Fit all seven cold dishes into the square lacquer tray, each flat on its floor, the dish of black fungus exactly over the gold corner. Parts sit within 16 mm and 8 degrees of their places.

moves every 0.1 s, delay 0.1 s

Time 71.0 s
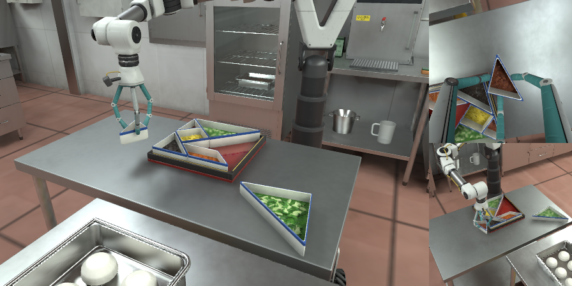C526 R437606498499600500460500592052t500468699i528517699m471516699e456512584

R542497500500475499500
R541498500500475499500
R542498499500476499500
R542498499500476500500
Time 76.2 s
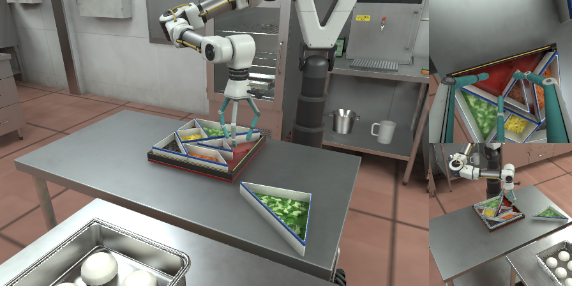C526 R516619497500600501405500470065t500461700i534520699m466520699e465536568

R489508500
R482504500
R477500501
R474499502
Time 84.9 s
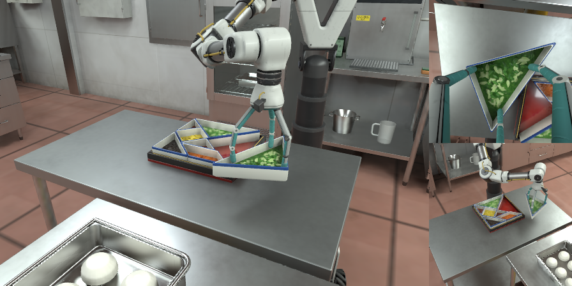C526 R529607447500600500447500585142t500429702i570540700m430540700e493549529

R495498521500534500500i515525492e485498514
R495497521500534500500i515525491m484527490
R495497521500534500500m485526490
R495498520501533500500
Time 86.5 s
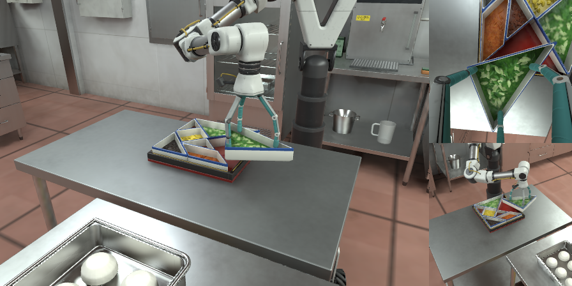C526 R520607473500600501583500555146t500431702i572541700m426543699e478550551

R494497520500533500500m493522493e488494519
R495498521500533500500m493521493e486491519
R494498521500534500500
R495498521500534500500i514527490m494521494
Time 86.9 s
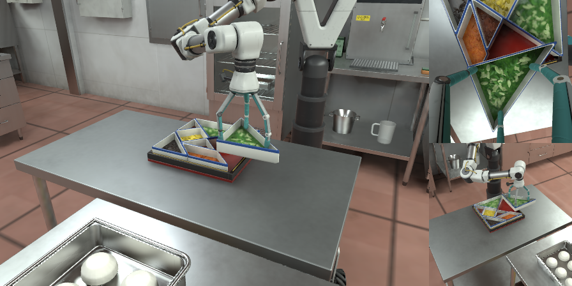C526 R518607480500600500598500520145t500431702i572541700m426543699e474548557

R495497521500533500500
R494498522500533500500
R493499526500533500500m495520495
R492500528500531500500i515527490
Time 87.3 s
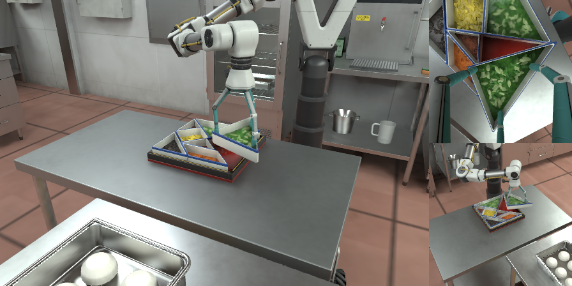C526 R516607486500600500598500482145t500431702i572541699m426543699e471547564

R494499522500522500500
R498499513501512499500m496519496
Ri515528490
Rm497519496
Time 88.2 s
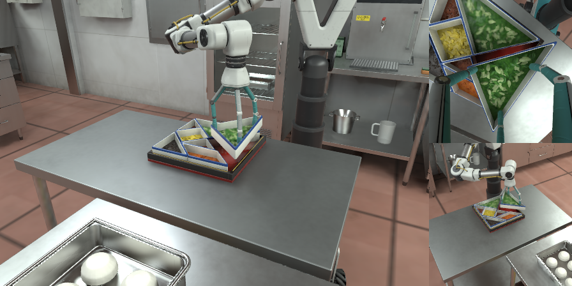C526 R513608493501600501591500458145t500431702i572541699m426543699e469546570

R497505513i515529491m499517497
hold
Rm500517497
Ri515529490
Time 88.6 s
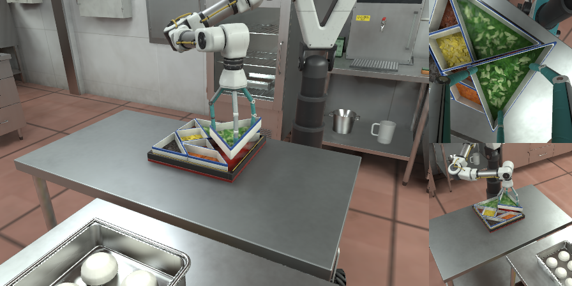C526 R512610497501600500589499454146t500431702i572541700m426543699e467545573

Ri515529489m501516497
hold
R502500500500500502500
R502503499500501502500i515530489m502515497
R502507499500501502500
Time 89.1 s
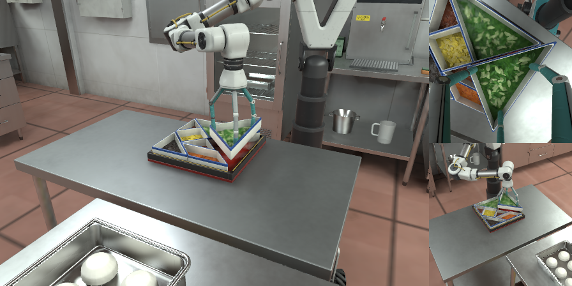C526 R512610497500600501589500454146t500431702i572541700m426543699e468545573

R502510499
R501512501m503515498
R500513501i515530488
R500513502m503514498
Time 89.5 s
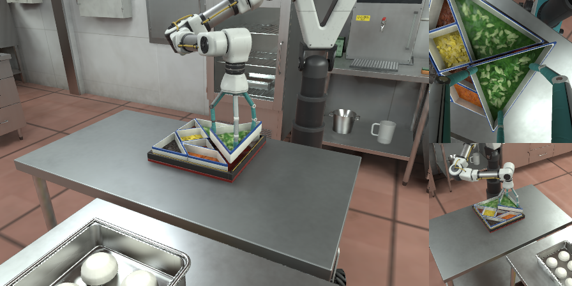C526 R512614496499600501589501453145t500431702i572541700m426543699e469547573

R501514501
R502513501m504514499
R502512500i515531489
R501509501m503514498
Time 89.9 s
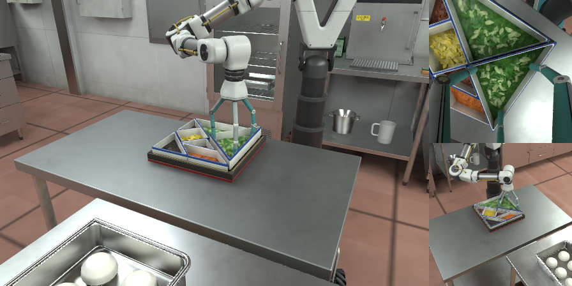C526 R512619497499600501589501454144t500431702i572541699m428542700e469548574

R501507500
R502505501
R502503501m501514498
R502501501i516531489
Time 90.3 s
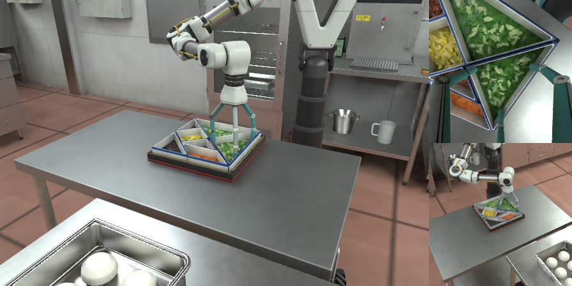C526 R512622496499600501589501453143t500431702i572541699m429542699e470549574

R501500501m501513498
Rm500513498
R501500501501500500500
Ri517532488
hold
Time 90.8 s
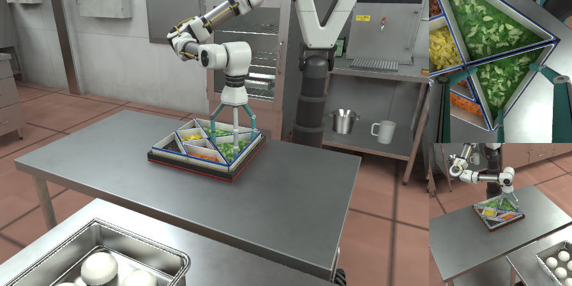C526 R512623496498600501589502454143t500431702i571541700m429542700e470549574

Rm499513498
hold
hold
Ri518532488m498513498
hold
Rm497513497
Ri519532488
Rm496513497
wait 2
Rm496513497
Rm495513497
hold
Ri519532487
hold
Rt500488496i503510497m502502499
R501499501t500494497i494498499m507496499
R501498501t500497498i490495500m510494500
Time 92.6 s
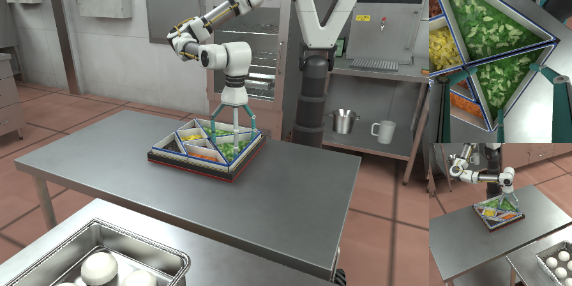C526 R512623496499600501589502454143t500431701i572541699m430541699e470549574

Rt500501499i489493500m505497500
R501496500t500515500i483490502m516490502
Rt500534498i464478500m538478499
R501493500t500498500i501500500m501499500
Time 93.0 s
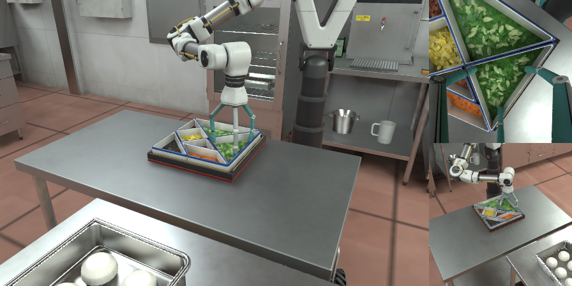C526 R512622497498600501589502454111t500439700i554531700m445532700e470549573

R501483501t500485500i512507499
R501469501498500501500t500496500i506504499m493504499
R502455503495500502500t500505500i497499499m502499499
R503445506491500504500t500500499i501500500m499500500
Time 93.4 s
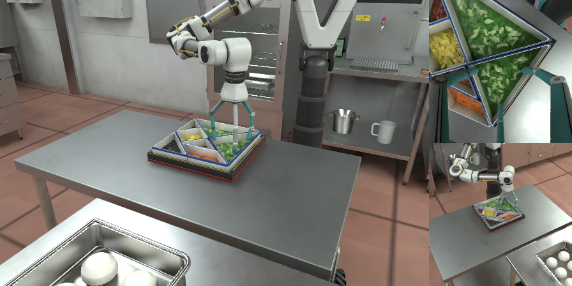C526 R512616496498600500588502453105t500441700i551530700m449530700e468546573

R504439510487500505500t500488500i510506500m489506500
R507438515485500505500t500484500i514508500m486508500
R510440521485500505500t500483501i515509500m485509500
R513448525487500505500t500483500i515509500m485509500
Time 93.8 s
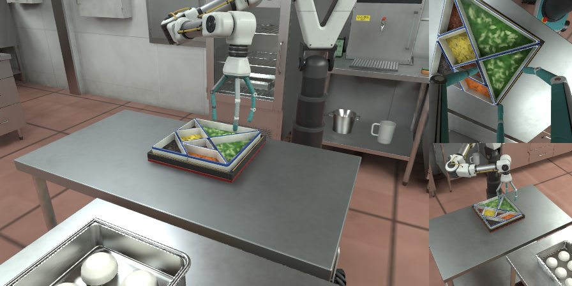C526 R513597498493599485588500453131t500428700i562536700m438536700e462534579

R516463529491500503500t500484500i515508500m486508500
R514478527495500502500t500485499i514508499m487508499
R510489518
Rt500496500m496502500
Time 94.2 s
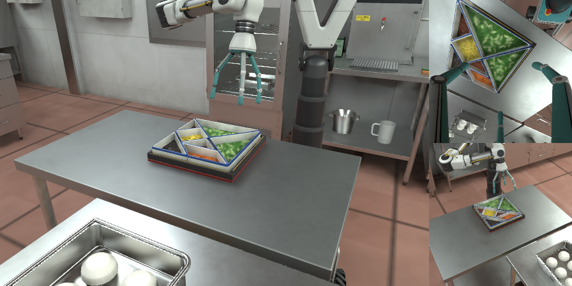C526 R516585507489596475588498453175t500406699i582547699m419547699e459524583

hold
hold
hold
R502499501
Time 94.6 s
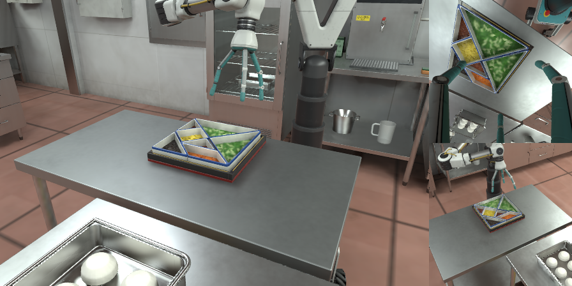C526 R517584508489596475588498453175t500404700i584548699m417548700e459524583

hold
hold
hold
hold
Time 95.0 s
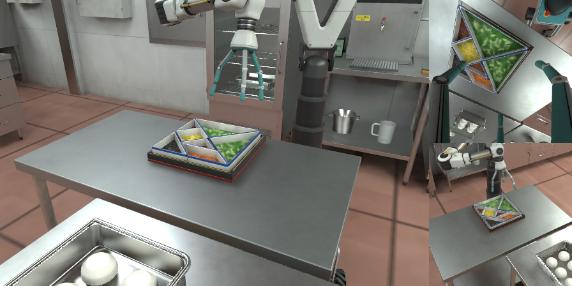C526 R517584508489596475588498453175t500404700i584548699m417548700e459524584

hold
hold
hold
hold
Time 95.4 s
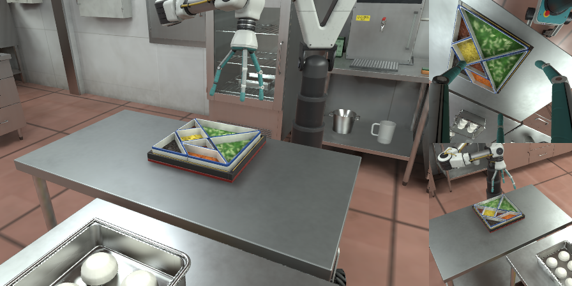C526 R517584508489596475588498453175t500404700i584548699m417548700e459524584

done
